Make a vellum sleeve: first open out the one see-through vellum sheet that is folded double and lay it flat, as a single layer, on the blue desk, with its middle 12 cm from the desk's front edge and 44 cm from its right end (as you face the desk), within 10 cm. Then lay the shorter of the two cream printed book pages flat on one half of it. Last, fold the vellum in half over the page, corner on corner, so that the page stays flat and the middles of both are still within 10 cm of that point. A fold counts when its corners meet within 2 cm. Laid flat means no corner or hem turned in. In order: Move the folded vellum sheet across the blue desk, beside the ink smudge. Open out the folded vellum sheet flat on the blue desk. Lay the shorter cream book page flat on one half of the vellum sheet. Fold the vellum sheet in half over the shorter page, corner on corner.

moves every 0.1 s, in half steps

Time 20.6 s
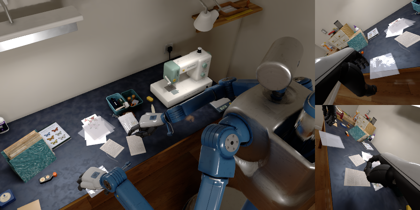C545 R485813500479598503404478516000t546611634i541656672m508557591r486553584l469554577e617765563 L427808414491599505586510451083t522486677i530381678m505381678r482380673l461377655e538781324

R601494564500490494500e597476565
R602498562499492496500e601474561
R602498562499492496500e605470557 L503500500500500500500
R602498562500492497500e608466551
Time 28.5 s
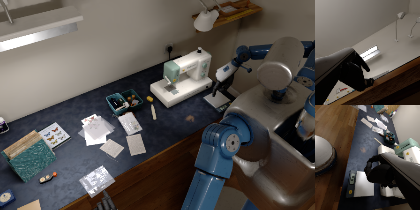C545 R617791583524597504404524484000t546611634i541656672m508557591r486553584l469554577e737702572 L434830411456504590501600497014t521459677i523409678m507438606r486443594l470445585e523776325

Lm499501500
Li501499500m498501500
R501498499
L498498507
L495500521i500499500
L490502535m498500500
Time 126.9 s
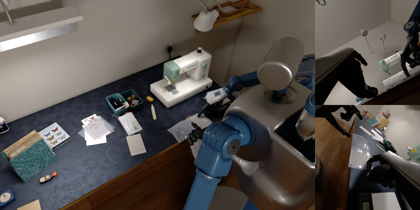C545 R595831567492600499402492483000t546610634i541656672m508557591r486553584l469554577e729728573 L557814509461514591505599487067t522494677i521373678m509438605r486442593l469444585e534801353

L488510517
L483500522500500500500
L480492522
Ri500497501 L481490518
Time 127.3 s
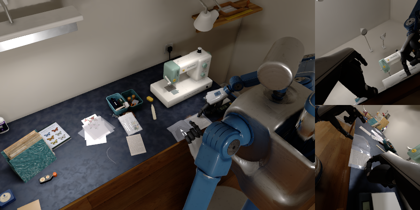C545 R595831567492600499402492483000t546610634i541657673m508557591r486553584l469554577e730728573 L554814513461514591505599487067t522494677i521373678m509438605r486442593l469444585e533803356

L484486518
L483488520
L477490525
L470492529e484506524
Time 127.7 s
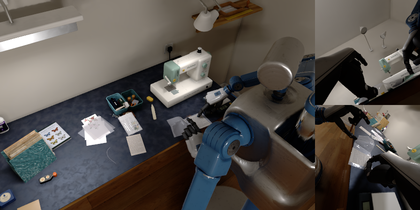C545 R595831567492600499402492483000t546610634i541657672m508557591r486553584l469554577e729728573 L550812518461514591505599487067t522494677i521373678m509438605r486442593l469444585e532804359

L463488531e478504524
Ri500496501 L460474519e477496511
L465454501e477488491
L479436493e485488484
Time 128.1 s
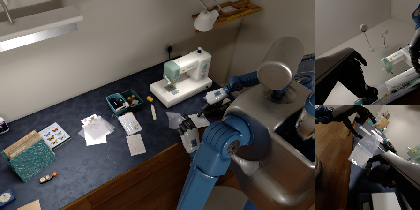C545 R595831567492600499402492483000t546610634i541657672m508557591r486553584l469554577e729728573 L543806521461514591505599487067t522494677i521373678m509438605r486442593l469444585e528803361

Ri500496501 L499428499e500496489
L515432510e514506503
L522444514
L518462510
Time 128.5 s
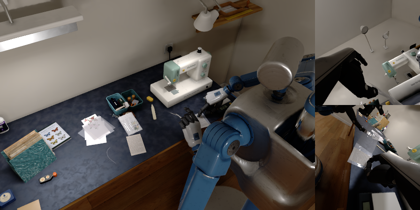C545 R595831567492600499402492483000t546610634i541657672m508557591r486553584l469554577e729728573 L546793524461514591505599487067t522494677i521373678m509438605r486442593l469444585e530803359

Ri500495502 L508480503
R500504497
Ri499495502
Ri499495502
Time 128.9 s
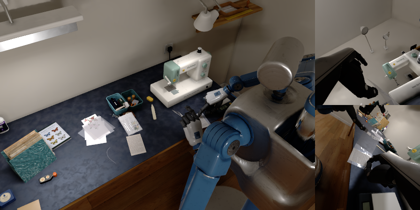C545 R595831566492600499402492483000t546610634i541656672m508557591r486553584l469554577e729728573 L546792524461514591505599487067t522494677i521373678m509438605r486442593l469444585e531804360

Ri499495502
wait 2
L514490506
L529480516
L545478526
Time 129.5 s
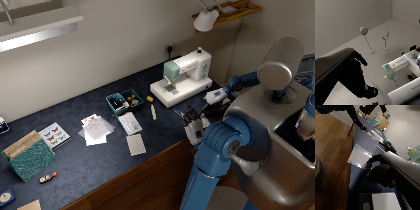C545 R595831566492600499402492483000t546610634i541656672m508557591r486553584l469554577e729728573 L549791526461514591505599487067t522494677i521373678m509438605r486442593l469444585e533805361

L551484529
L553494532e538522539
L552502530
L548514532
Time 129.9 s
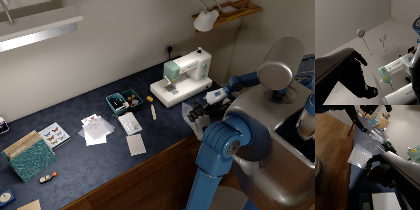C545 R595831566492600499402492483000t546610634i541656672m508557591r486553584l469554577e729728573 L559789532461514591505599487067t522494677i521373678m509438605r486442593l469444585e542810368

Ri499495502 L542520532
L532526530
L524526524
L513516513
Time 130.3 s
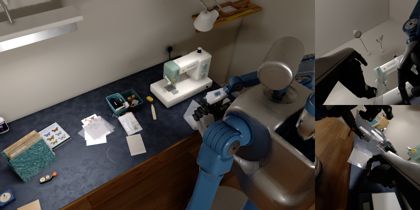C545 R595831566492600498402492483000t546610634i541656672m508557591r486553584l469554577e729728573 L566794538461513591505599488067t522494677i521373678m509438605r486442593l469444585e548813375

L504504504
hold
hold
Ri499495502
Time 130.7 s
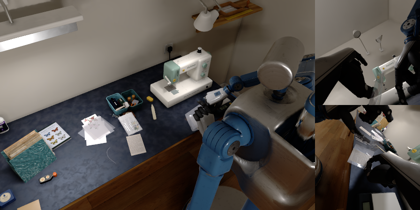C545 R595831566492600498402492483000t546610634i541656672m508557591r486553584l469554577e729728573 L567795539461514591505599487067t522494677i521373678m509438605r486442593l469444585e548813376

hold
hold
hold
L493504515
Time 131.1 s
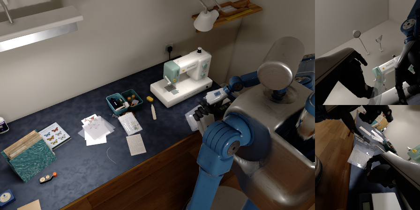C545 R595831566492600498402492483000t546610634i541656672m508557591r486553584l469554577e729728573 L567795539461514591505599487067t522494677i521373678m509438605r486442593l469444585e548813376

L484510532501502499500
R501504499 L468518539e478508538
Ri500495502 L460526531e471504531
L456532521e470500521
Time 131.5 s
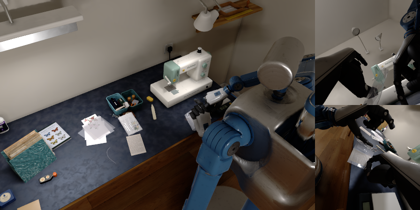C545 R595831567492600498402492483000t546610634i541656672m508557591r486553584l469554577e729728573 L562799546462513592506599488067t522494677i521373678m509438605r486442593l469444585e545814382

L460532514e473498515
R503502497i499495502 L463532508e476498512
L467532507e480498511
R503504497 L476532504e486498508
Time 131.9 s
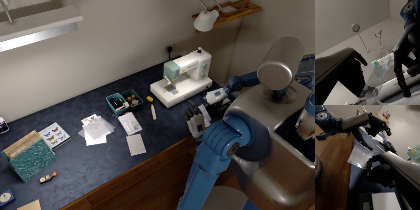C545 R595831567492600499402492483000t546610634i541656673m508557591r486553584l469554577e729728573 L554806549462513592506599488067t522494677i521373678m509438605r486442593l469444585e539814385

L486530500
L494528497
L497524497
L499516499
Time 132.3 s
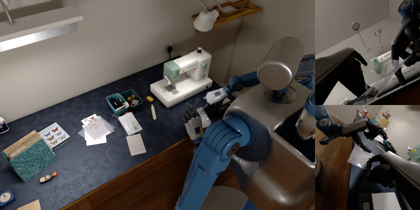C545 R595831566492600499402492483000t546610634i541656673m508557591r486553584l469554577e729728573 L552812549462513592506599488067t522494677i521373678m509438605r486442593l469444585e538813386

L499506499
L500500497
hold
hold
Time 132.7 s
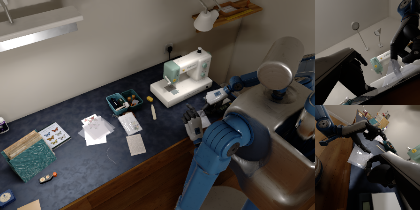C545 R595831566492600499402492483000t546610634i541656673m508557591r486553584l469554577e729728573 L552813549462514591506599488067t522494677i521373678m509438605r486442593l469444585e538813386

Lt499500500
Ri499494501 L499500499
L500502497
L500504497
L500504497
R501504499 Lt500503499
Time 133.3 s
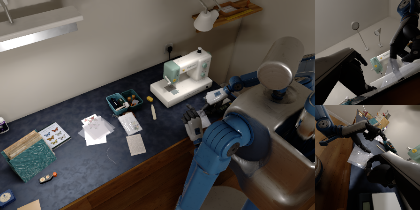C545 R595831566492600499402492483000t546610634i541656672m508557591r486553584l469554577e729728573 L552813549462514591506599488064t521491677i521373678m509438605r486442593l469444585e538813386

Ri500494502 L499502499
Ri500493503 Lt499505499
Lt499507499
hold
Ri499494503 Lt499508499
R500498497500500500500 Lt499509500
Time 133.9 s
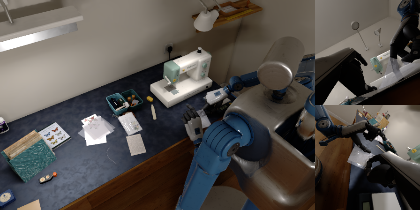C545 R595831566492600498402491483000t546610634i541655673m508557591r486553584l469554577e729728573 L552813549462514591506599487064t521491676i521373678m509438605r486442593l469444585e538813386

R504494499501500499500
R511488503503500494500 L500504497t499509499
R528482509i500498500 Lt500509499
R544480516i500500499
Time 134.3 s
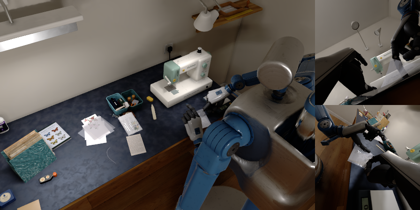C545 R599829568493600499402493483000t546610634i540650675m508557591r486553584l469554577e732726572 L552813549462514591506599487065t521492677i521373678m509438605r486442593l469444585e539814386

R556478521500498497500i501505498
R558474525
R555456530499498499500i500504499 Lt500509498
R552436533499496501500
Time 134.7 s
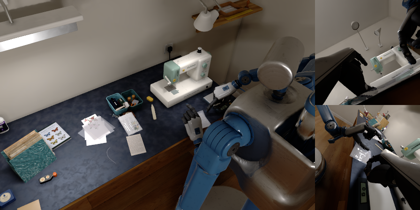C545 R610822574493600499402493482000t546610634i541655673m508557591r486553584l469554577e740719567 L552813549462514591506599487065t521492677i521373678m509438605r486442593l469444585e538813386

R548420535499494501500 Lt500510498
R546418533499494501500
R539426529 Lt499512499
R531440523499496499500
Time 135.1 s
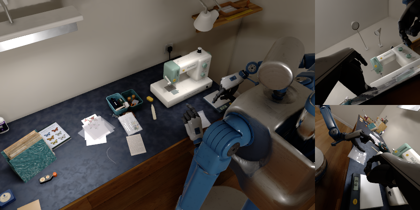C545 R619808580491600499403491479000t546610634i541656673m508557591r486553584l469554577e749710560 L552813549462514591506599488065t521492677i521373678m509438605r486442593l469444585e538813386

R518462513499496499500 Lt499512498
hold
hold
Lt499513498
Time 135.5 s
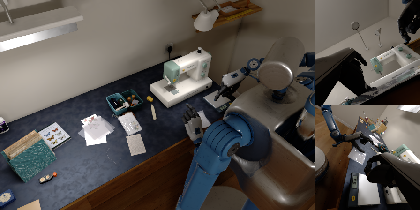C545 R621804582492600498403491477000t546610634i541656673m508557591r486553584l469554577e751709559 L552812549462514591506599488065t522492676i521373678m509438605r486442593l469444585e538813386

hold
L496508496t499514498
L480506500499496501500
L466504502499490501500
L456504507501488501500t497512498
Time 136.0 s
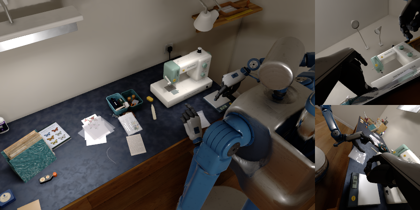C545 R621804582492600498403492477000t546610634i541656673m508557591r486553584l469554577e751709559 L550812549460515591507599487067t524494677i521373678m509438605r486442593l469444585e540814386

L453506506503488503500t497510497
L452504508503488503500t496508497
L452504508501488504500t496508497
L453504506501488504500t496508498
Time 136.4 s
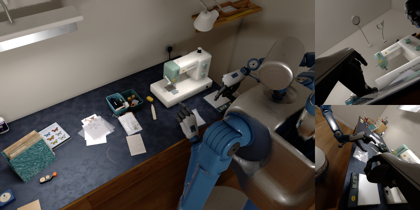C545 R621804582492600498403492477000t546610634i541656673m508557591r486553584l469554577e751709559 L540812551452515587509599487066t523493675i521373678m509438605r486442593l469444585e541814388

L460504505501490504500t496509498
L476506501t496510498
L489506500
Lt497511498
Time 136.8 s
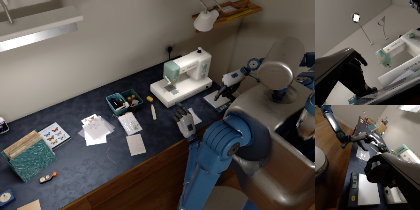C545 R621804582492600498403492477000t546610634i541656673m508557591r486553584l469554577e751709559 L535812552449515584509599488066t522493675i521373678m509438605r486442593l469444585e542815389

Lt496512498
L499498499500500500500
L499486499501500501500
L499470496503500506500
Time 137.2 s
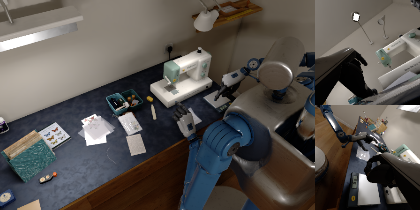C545 R621804582492600498403492477000t546610634i541656673m508557591r486553584l469554577e751709559 L535810552449516584510599487073t519500674i521373678m509438605r486442593l469444585e543815388

L500458483
L507450468t501496501
L522464445t503490503
L529482427t503489503e504488441
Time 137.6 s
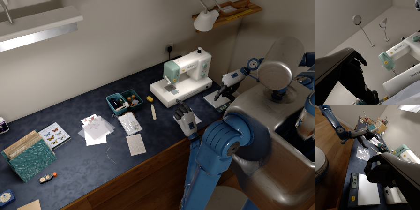C545 R621804582492600498403492477000t546610634i541656673m508557591r486553584l469554577e751709559 L537802547448514584507599488073t519500674i521373678m509438605r486442593l469444585e543814382

L534498414t502494502e501484432
L532500413e499480434
L534504417e504480438
L532506424e504482446
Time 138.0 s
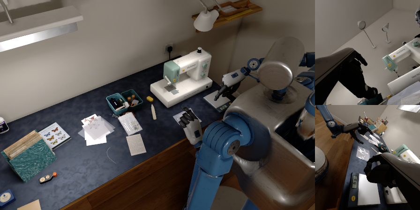C545 R621804582492600498403492477000t546610634i541656673m508557591r486553584l469554577e751709559 L544802530448514584507599488067t521494676i521373678m509438605r486442593l469444585e544810368

L531512437e506486458
L529516449e507488470
L522514468e507494485
Le503498497
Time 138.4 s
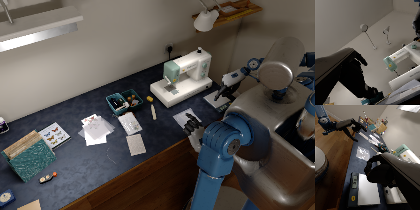C545 R621804582492600498403492477000t546610634i541656673m508557591r486553584l469554577e751709559 L549805520448514585507599488067t521494676i521373678m509438605r486442593l469444585e545807360

L501502496
L499500499
hold
R494500497 L504500501
